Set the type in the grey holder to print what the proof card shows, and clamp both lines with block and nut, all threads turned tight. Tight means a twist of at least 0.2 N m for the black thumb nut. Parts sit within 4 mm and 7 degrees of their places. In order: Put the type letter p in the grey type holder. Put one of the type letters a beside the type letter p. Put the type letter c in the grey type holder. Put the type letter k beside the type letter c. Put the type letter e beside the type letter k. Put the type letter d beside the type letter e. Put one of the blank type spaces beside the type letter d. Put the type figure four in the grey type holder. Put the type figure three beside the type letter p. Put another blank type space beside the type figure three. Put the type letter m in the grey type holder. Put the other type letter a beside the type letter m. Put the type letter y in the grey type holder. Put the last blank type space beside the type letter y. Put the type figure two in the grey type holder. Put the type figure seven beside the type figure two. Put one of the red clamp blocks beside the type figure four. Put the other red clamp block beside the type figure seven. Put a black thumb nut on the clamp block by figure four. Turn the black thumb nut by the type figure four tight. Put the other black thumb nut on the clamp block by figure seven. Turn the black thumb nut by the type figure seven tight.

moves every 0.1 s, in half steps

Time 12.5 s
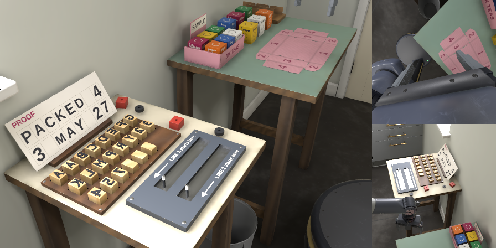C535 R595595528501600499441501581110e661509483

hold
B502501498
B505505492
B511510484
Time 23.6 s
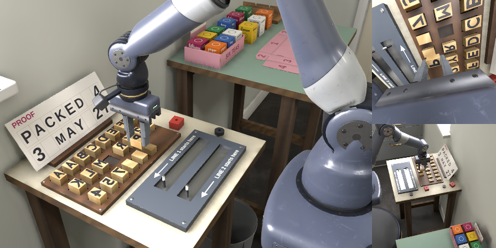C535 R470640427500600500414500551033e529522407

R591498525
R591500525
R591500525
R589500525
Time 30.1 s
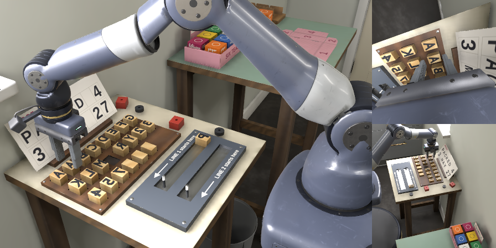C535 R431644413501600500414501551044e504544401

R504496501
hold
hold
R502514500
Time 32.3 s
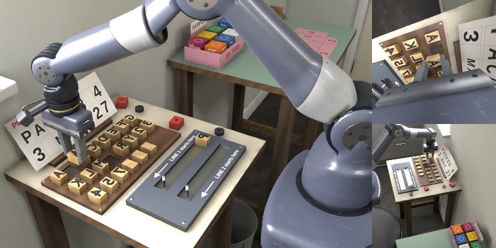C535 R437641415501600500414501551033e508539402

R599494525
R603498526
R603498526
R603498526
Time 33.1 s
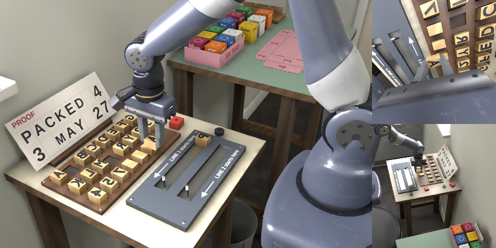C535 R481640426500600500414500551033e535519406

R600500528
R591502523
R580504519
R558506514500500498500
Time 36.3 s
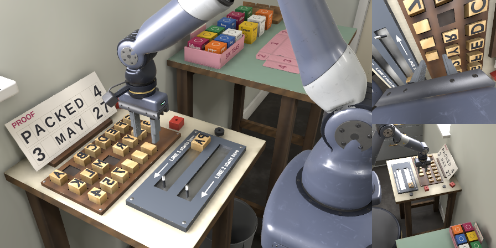C535 R474641432502600500414502551044e529523409

R393498494
R395498494
R403502494
R417506495
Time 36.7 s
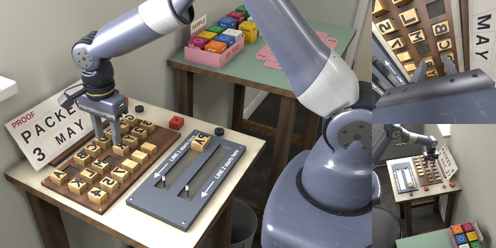C535 R449642430502600500414502551044e515533409

R437508497
R462510498
R482508498
R494502499
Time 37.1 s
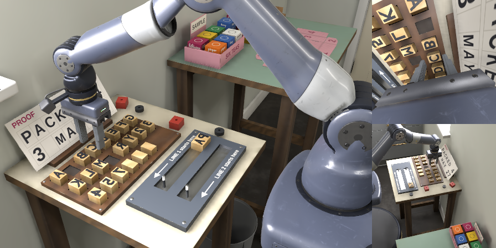C535 R441644430502600500414502551044e509540409

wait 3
R502498500
hold
hold
R502512500
R500524500
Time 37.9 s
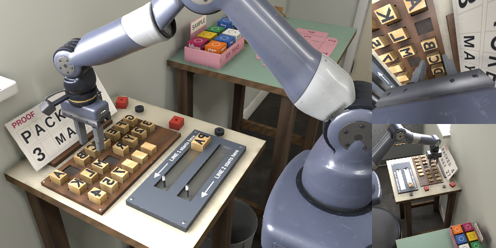C535 R441646430501600500414501551044e509541410

R500522500
R502512500
hold
R502500500
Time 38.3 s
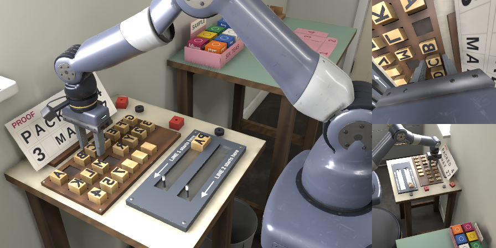C535 R440649430501600500414501551044e507542410

R502498500500500500481
hold
hold
hold
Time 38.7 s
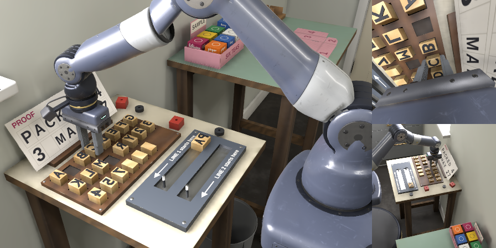C535 R440649430501600500414501551033e507542410

hold
hold
R502474500
R506452499
R529456498
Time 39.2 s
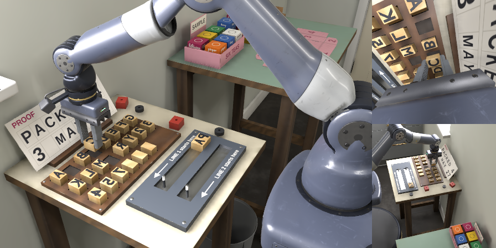C535 R441642430501600500414501551033e509540409

R555474500
R580486501
R596494500
R603498497
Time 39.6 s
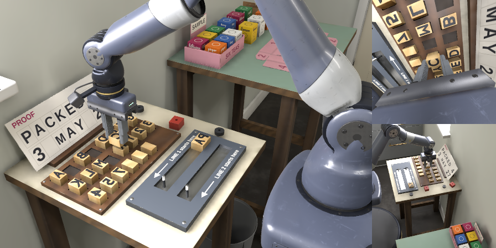C535 R459640429501600500414501551033e520529408

R603498497
R603498497
R601498497
R603498497
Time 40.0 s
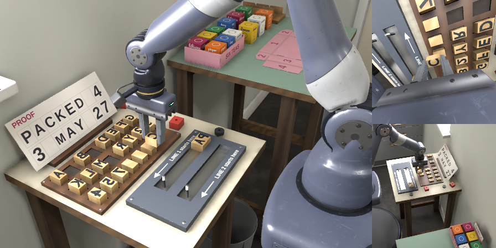C535 R479640429501600500414501551033e533520407

R601500497
R590502499
R578506498
R558508498
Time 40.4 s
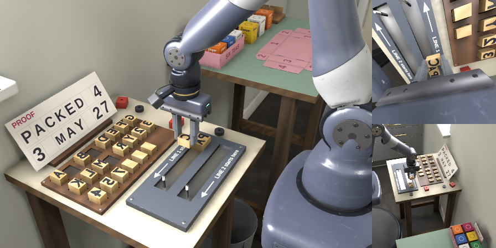C535 R500641428501600499414501551033e544514406

R537510500
R518518502
R506524501
R502522500
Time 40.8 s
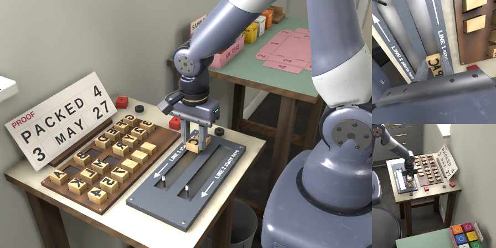C535 R504645428501600499414502551033e544515407

R502516502
R499508504
hold
R504500501
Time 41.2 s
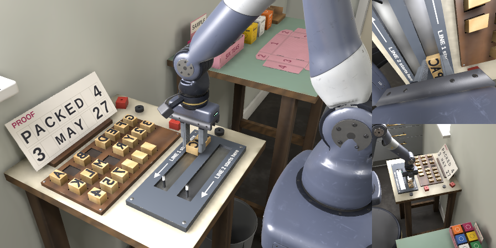C535 R504647429501600499414501551033e542516408

R506502501
R506506501
R503510503
R502508502
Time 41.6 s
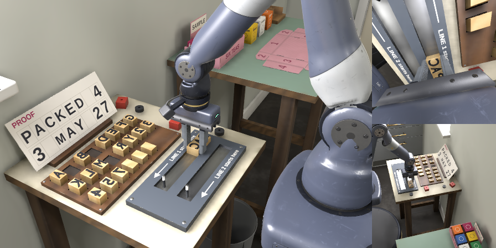C535 R504648429501600499414501551033e541516409

hold
hold
R502502502500500500511
hold
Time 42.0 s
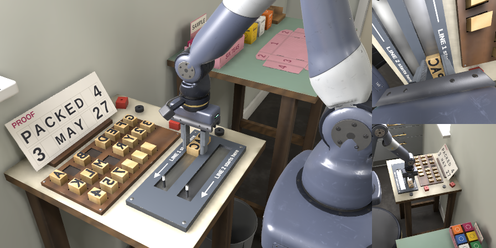C535 R504648429501600499414501551043e541516409

hold
hold
R502486500
R502464500
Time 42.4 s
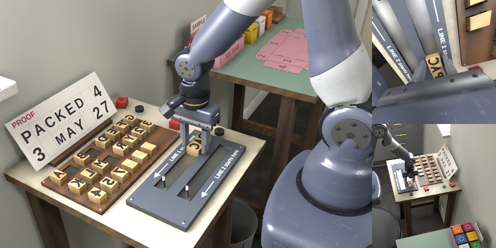C535 R504646429501600499414501551044e542516409

R487458493
R463472482
R439488471
R422496463
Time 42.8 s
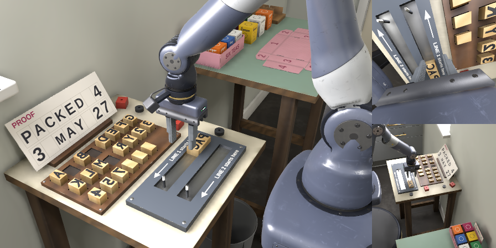C535 R494641425501600500414501551044e542515405

R415498457
R411498457
R409498456
R411500457
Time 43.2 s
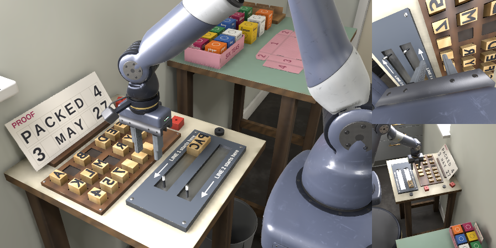C535 R474641415502600500414502551044e531520402

R411500457
R413498459
R413498459
R413498457
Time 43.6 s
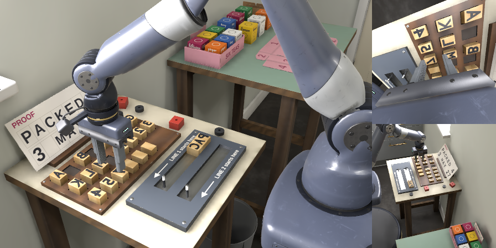C535 R454641406502600500414502551044e519527398

R419502460
R429506467
R450508475
R469508483
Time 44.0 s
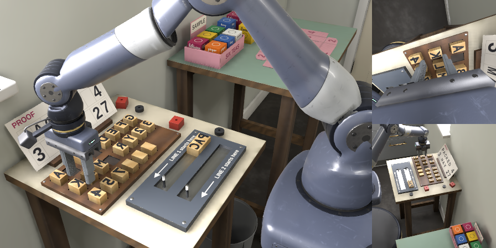C535 R440643399502600500414502551044e510536394

R483506492
hold
R502500500
hold
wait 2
